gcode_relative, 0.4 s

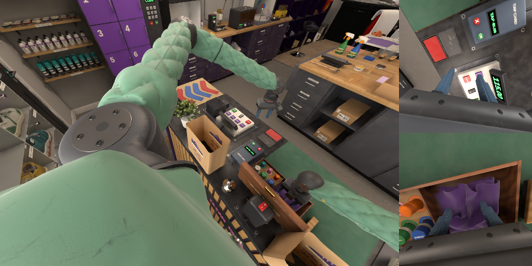R 596 0 911, 0 2 -100, -3 -100 -2, 66. L 794 379 1072, 0 0 -100, -82 57 0, 51. Base. Head 55 50. Camera 110 67 1696, 36 52 -77, 82 -57 -1

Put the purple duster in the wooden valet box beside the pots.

T1 G91 G1 X0.1 Y5.2 Z-0.9 A-0.1 B0.0 C-0.4 S74.4
